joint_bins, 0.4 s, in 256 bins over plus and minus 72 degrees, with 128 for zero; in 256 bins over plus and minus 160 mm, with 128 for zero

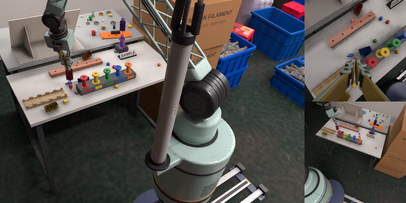R joints -20 47 106 -35 25 97, 808 199 934, 19 -19 -97, -71 -71 0, 1. Torso joints 220. Base. Camera -435 635 1858, 56 -49 -67, -57 -81 11

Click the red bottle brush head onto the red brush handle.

128 125 128 132 131 124 0 128 128 128 128
